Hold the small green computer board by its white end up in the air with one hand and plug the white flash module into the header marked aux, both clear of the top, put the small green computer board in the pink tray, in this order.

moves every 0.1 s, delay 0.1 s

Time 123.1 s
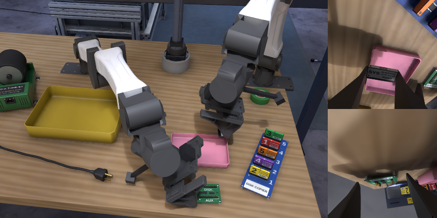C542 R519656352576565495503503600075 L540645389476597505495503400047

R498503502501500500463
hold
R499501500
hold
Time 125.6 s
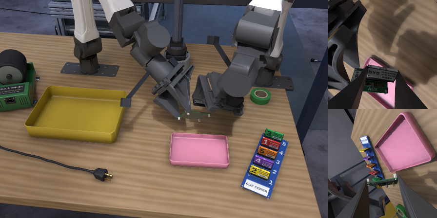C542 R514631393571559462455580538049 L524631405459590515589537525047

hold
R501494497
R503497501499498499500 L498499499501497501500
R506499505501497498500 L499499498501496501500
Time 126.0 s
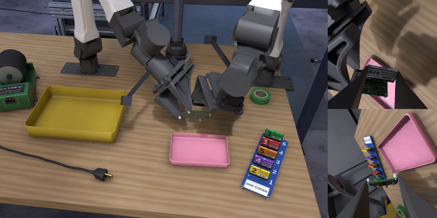C542 R514630393572557460455582536049 L523631404458590515589536529047

R507499506502495498500 L500499497502495500500
R507499507503495498500 L499498497502494500500
R506499506502495498500 L498497497502494500500
R505500506502496498500
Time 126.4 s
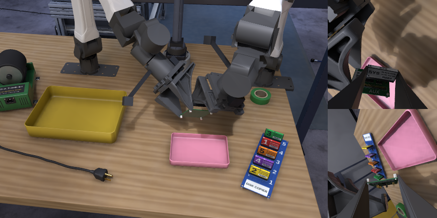C542 R516630394573556462455582536049 L523631404458590515588535532047

L498497498501496501500
hold
hold
hold
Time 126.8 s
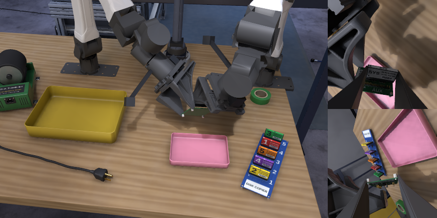C542 R516630395575556465455582536049 L523631403458590514587535535047

R501501502500499500500 L500497499
R502501502499498501500 L502496498499498501500
L503496498
R502500502 L503496498499498501500
R502500502499498501500
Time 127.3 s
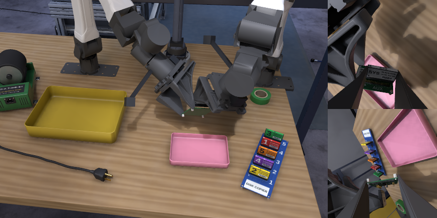C542 R517630395575556465455582535049 L524630403458590513586535536047

hold
L500498499
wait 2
R501501502500498500500 L499499500
R502500503
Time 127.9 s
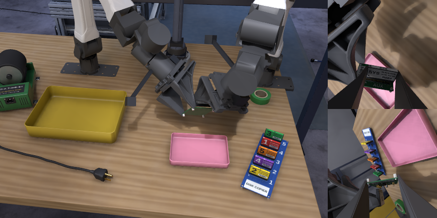C542 R517630395575556465454582534049 L525630403458590513586535537047

hold
R503500504500497500500
R502500503 L500499500
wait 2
R507499510502495498500 L501504487494499499500
R512497517503491496500 L502509475488498497500
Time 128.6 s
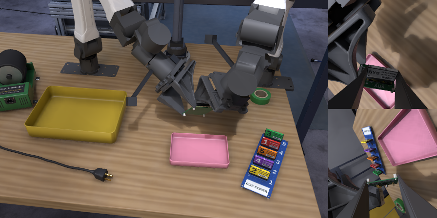C542 R518630396576556466454582533049 L525630403457589513586536537047

R516495523505488495500 L503512463483496496500
R519494527506485494500 L504513454479496495500
R519494527506485493500 L503513453479496495500
R518495525505486494500 L502512455
R513497519504489496500 L501509467485497497500
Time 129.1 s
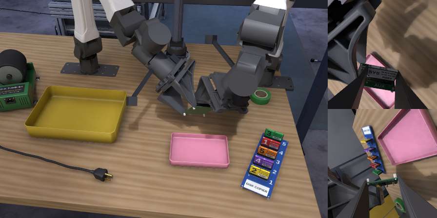C542 R518629397576555467454583533049 L525630402458590512586535537047

R507499512503493497500 L500505481490499498500
R502501505501497499500 L498501492496500500500
R498502500500499500500 L497497501500500501500
R498502500500500501500 L497497502501500501500
L497497502
R499501501
hold
L499498500500500501510
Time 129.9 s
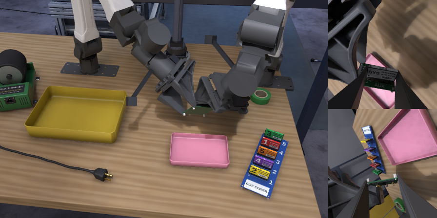C542 R518630396576556466454583533049 L524630403457590513586535537047

L500500500
R499502501 L501500500499501501500
L503499502500501501500
L504497503501501501500
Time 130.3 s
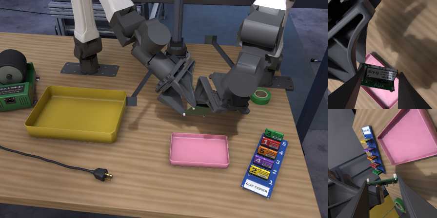C542 R517630396576556466454582533049 L525630403458590514586535537057

L507493503502501500500
L509490503502503501500
L507487498495510506500
L504486493485520512500
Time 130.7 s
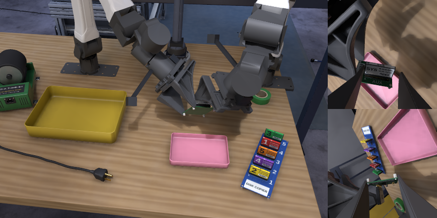C542 R517630396576556466454582534049 L527629403458590514586535537057

L501489491475533519500
L499492489465544525500
L497496488458553529500
L496498489453559531500
